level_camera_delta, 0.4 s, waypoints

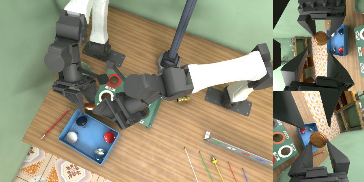R -154 703 168, 3 67 -74, -47 -65 -60, 45. L -106 679 156, -74 55 -39, 43 83 35, 63. Camera 950, 0 95 30, 100 0 0

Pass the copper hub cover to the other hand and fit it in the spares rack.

R500500500500500500498 L486504507501497500500
